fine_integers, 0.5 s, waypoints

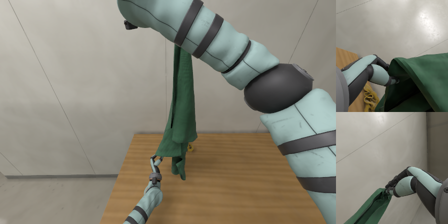R 523 -42 857, 74 -41 -53, 47 -26 85, 0, tips 11 34 105, 18 42 105, 2 41 103. L 541 32 284, 65 -63 42, -70 -72 0, 0, tips 13 -29 106, 18 -41 105, 3 -39 106. Base. Head 0 28. Camera 87 0 785, 88 0 -47, 0 -100 0
52273,-4222,85707,18945,11164,6120,0,1146,3387,10479,1789,4166,10535,173,4104,10345,54087,3194,28413,13106,-5291,20568,0,1275,-2909,10568,1812,-4094,10515,264,-3912,10591,0,0,0,13,4878

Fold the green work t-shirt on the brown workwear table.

52271,-5371,85755,18952,11315,6080,0,1632,6492,8814,1530,2107,9419,400,3423,9951,53905,4475,29191,13443,-5776,20273,0,1654,-6345,8874,1471,-1972,9304,462,-2847,9938,1,7,0,15,4879
